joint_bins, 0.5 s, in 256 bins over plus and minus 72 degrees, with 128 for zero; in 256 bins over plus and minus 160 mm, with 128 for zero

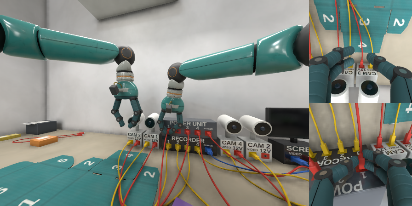R joints 104 30 -71 63 82 -77 -26, 635 4 946, 24 13 -96, 13 98 17, 4, tips 0 -10 144, 12 11 146, -12 13 146. L joints 104 55 -72 87 94 -91 -43, 556 155 991, 8 -1 -100, 13 99 0, 22, tips 0 20 146, 12 -19 147, -12 -19 147. Torso joints 449. Base. Head 7 0. Camera 195 11 1063, 99 12 0, 12 -99 0

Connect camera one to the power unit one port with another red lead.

128 131 128 134 128 127 132 0 128 105 141 128 148 137 128 147 136 126 136 127 127 130 129 112 47 128 129 128 128 127 128 128 128 128 129 128 128 128 128 128
